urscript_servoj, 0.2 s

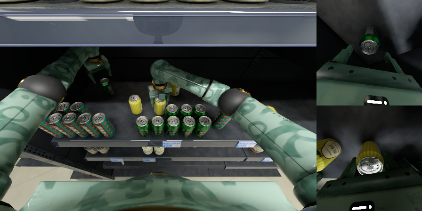R joints 69 6 -73 72 105 -118 -93, 478 -7 78, 0 0 -100, 25 -97 0, 72. L joints 76 20 -48 36 79 -111 -92, 636 343 139, 15 14 -98, -71 71 0, 92. Torso joints 691. Base. Head 0 50. Camera 89 0 525, 64 0 -77, 0 -100 0
servoj([1.2029, 0.1044, -1.2796, 1.2520, 1.8378, -2.0680, -1.6256]) # right
rq_move(89) # right
servoj([1.3221, 0.3515, -0.8460, 0.6244, 1.3795, -1.9409, -1.6056]) # left
rq_move(41) # left
set_torso([0.691])
set_base([0.000, 0.000, 0.0000])
set_head([0.0005, 0.8729])

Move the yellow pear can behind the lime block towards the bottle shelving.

servoj([1.2034, 0.1067, -1.2786, 1.2527, 1.8401, -2.0699, -1.6314]) # right
rq_move(155) # right
set_base([0.000, 0.000, -0.0002])
set_head([-0.0015, 0.8721])
